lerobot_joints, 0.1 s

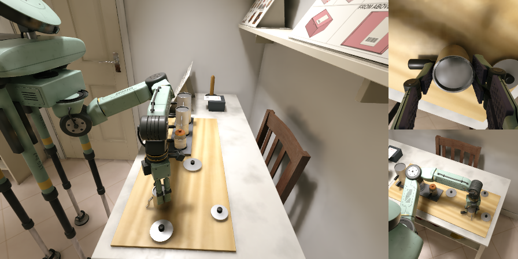R joints -34 108 84 111 -109 -89 67, 635 -185 68, 0 0 -100, 57 -82 0, 54. Torso joints 557. Base. Camera 809 -613 584, -13 85 -52, 99 17 3
{"j1.pos": -33.9, "j2.pos": 107.8, "j3.pos": 83.8, "j4.pos": 111.5, "j5.pos": -108.6, "j6.pos": -88.9, "j7.pos": 66.5, "grip.pos": 45, "t1.pos": 556.6, "forward.pos": 0.0, "left.pos": 0.0, "turn_left.pos": 0.0}

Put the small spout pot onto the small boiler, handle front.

{"j1.pos": -34.2, "j2.pos": 108.1, "j3.pos": 83.0, "j4.pos": 111.3, "j5.pos": -109.2, "j6.pos": -89.5, "j7.pos": 66.5, "grip.pos": 37, "t1.pos": 556.7, "forward.pos": 0.0, "left.pos": -0.1, "turn_left.pos": 0.0}
